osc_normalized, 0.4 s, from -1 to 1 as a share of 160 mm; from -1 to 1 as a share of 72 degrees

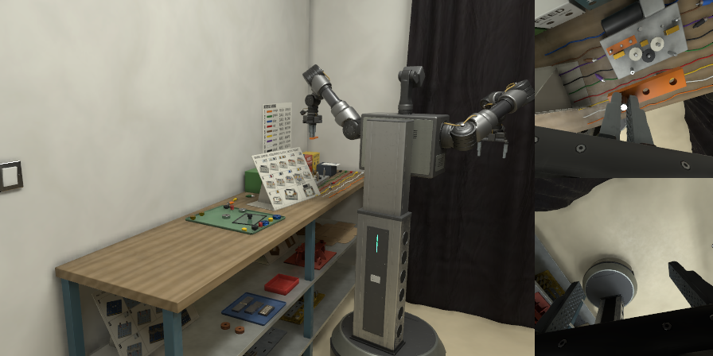R 570 -278 255, 0 0 -100, 0 -100 0, 110. L 310 670 317, 0 0 -100, 92 -39 0, 9. Base. Camera -1952 -790 612, 76 61 -20, 62 -78 0

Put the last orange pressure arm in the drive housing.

[0.005, 0.006, -0.003, 0.000, 0.000, 0.000, -1.00, -0.010, 0.002, 0.000, 0.000, 0.000, 0.000, 1.00, 0.205, -0.008, -0.069]
